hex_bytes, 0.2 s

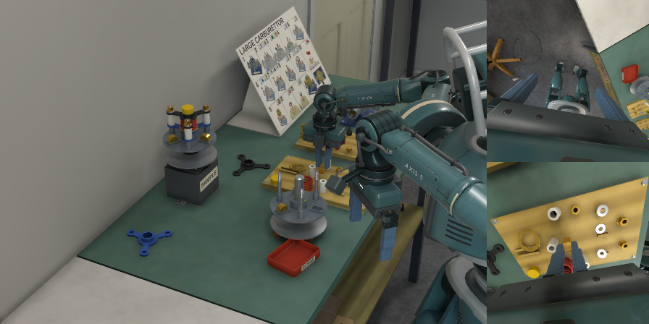R 206 1129 1846, 0 100 0, 88 0 -47, 15. L 209 806 1074, 0 100 0, -31 0 95, 110. Base. Camera 1198, -1 52 85, 100 2 0

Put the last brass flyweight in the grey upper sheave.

72C84562A8057FC6A4EB2800800800800800800000800800800
